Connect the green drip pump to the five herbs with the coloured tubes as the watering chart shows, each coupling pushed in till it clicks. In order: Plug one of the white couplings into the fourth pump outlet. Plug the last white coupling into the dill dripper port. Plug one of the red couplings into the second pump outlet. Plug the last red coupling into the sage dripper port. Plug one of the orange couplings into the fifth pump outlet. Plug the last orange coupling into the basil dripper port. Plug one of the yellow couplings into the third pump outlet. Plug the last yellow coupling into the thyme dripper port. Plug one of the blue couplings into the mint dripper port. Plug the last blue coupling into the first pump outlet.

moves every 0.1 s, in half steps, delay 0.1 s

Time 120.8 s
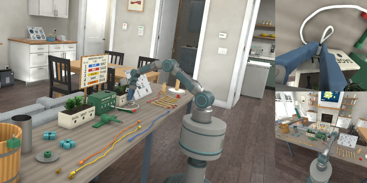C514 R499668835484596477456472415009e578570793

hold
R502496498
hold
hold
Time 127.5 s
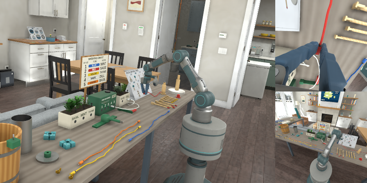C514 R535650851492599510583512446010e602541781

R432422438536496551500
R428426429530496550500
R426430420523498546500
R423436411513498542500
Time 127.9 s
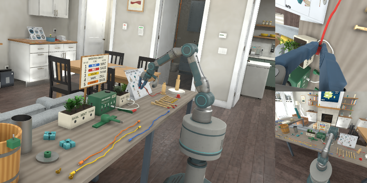C514 R520635837459585533573552455010e611530764

R421444403502498537500
R423458397489504530500
R425472393475514527500
R430484392464522525500
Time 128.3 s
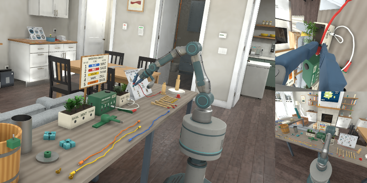C514 R502624815439572533553568450010e613528756

R435494395454530523500
R439506398449534517500
R438516400448534511500
R440528401451534501500
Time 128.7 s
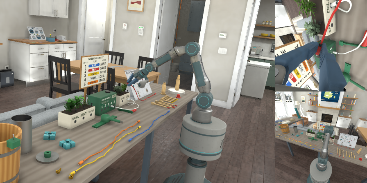C514 R491625797436573525532555423010e607529752

R442536401451534491500
R446544404454534484500
R449550409456536476500
R451556415462538469500
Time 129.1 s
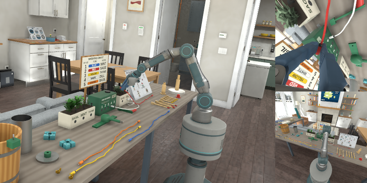C514 R478633777447584514512523404010e593536750

R454560420467540466500
R457566425472544467500
R461572428476546468500
R461580434482544471500
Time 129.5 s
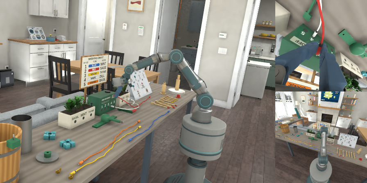C514 R468646760472596505484501401010e572553746

R466588441487540477500
R475584457491530484500
R485570474495520493500
R496544491498510498500
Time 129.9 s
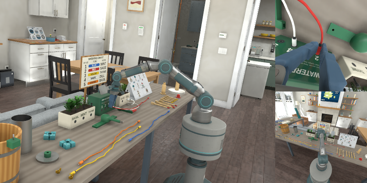C514 R461666749489599502458497409010e558571743

R500518498
hold
R502496500
hold
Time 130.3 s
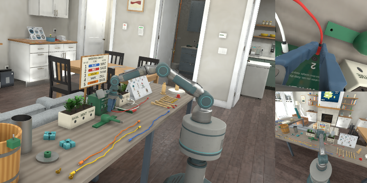C514 R461669749489599502456497410010e557573743

hold
hold
R503496503
R505496503
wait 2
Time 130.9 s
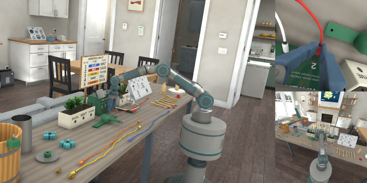C514 R461669749489599502456497410010e558572743

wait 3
R495496505500502500500
R490496508498504500500
R488496510
R490496508
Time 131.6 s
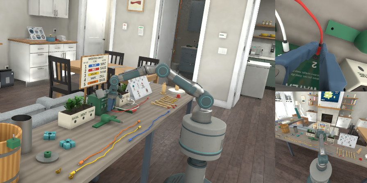C514 R459669750490599501455497411010e556575744

R490498506
R492500507
R490498508
R488496510
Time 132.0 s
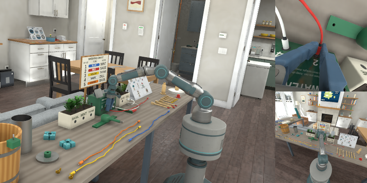C514 R457669751490599501455497411010e555578744

R485496511
R485496511
R485496511
hold
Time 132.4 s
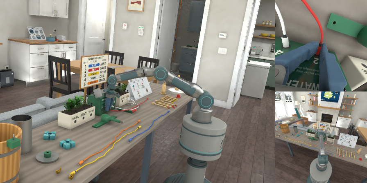C514 R455668752490600501455497411010e553581745

R500498502
R506498499
hold
hold
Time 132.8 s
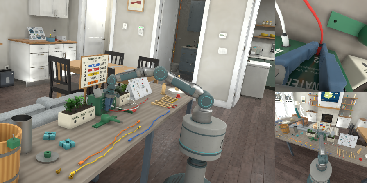C514 R455668752490599501455497411010e554580744

hold
R504496501
hold
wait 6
R504496501500500500514
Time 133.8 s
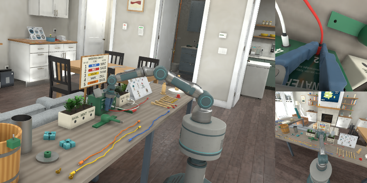C514 R455668752490599501455497411010e554579744

hold
hold
hold
R506492501
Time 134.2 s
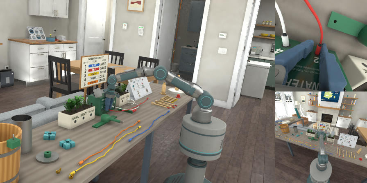C514 R455668752490599501455497411024e554580744

R516476502
R528454510500504502500
R545434539499510506500
R555426566499516514500
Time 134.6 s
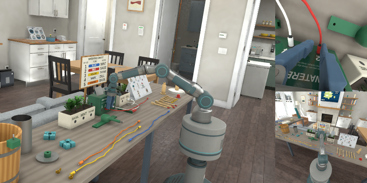C514 R460661755488599501453495412024e559570746

R559430587499520522500
R556440597501524531500
R555450602504526538500
R555456604507528541500
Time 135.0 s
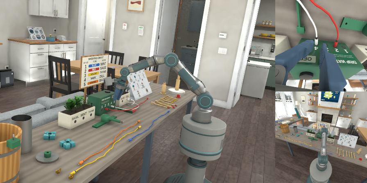C514 R472649774467594505441484421024e578549753

R556460607507528541500
R558464609508530539500
R563470612505530532500
R565474613505530526500
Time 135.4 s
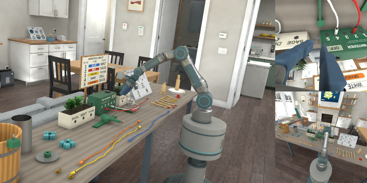C514 R484642797446582519432470433024e594537757

R568480616502532519500
R569486614497532512500
R572492617495534505500
R574498617495534503500
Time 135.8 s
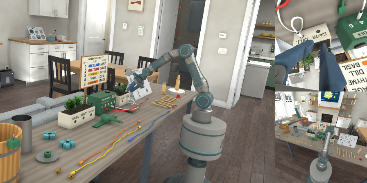C514 R498639820443576530422461451024e602534763

R577504615494532501500
R577508614492532498500
R577514614489534493500
R578522610484534490500
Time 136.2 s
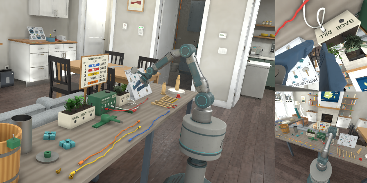C514 R514641844452579538413459473024e605535771

R578526608481532485500
R577530603477530483500
R576536599471528483500
R575542595466526486500
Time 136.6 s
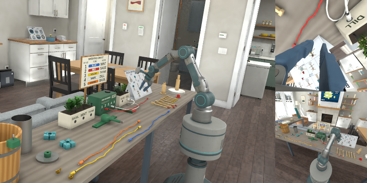C514 R530648865468589531406466499024e605541784

R571548594465522492500
R568552591468520497500
R561560585476518499500
R549564574484516500500
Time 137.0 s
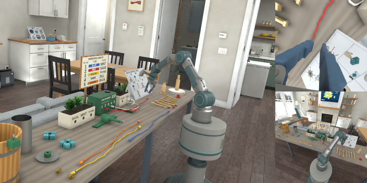C514 R544659885474596513406472521024e605555803

R529560552492510500500
R514546530496506499500
R502524509
hold
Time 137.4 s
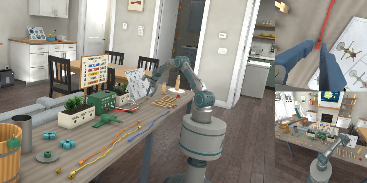C514 R548670893475596509407474527024e605565812

hold
hold
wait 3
R499496496
hold
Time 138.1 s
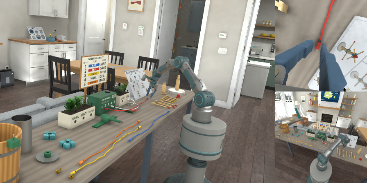C514 R548670893475596510407474527024e605565812

hold
hold
R500510500500500500493
R498524502
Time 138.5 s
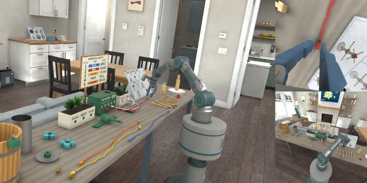C514 R547670892475596510407474527024e604565812

R495530503
R494522501502500502500
R494518499
R496514499
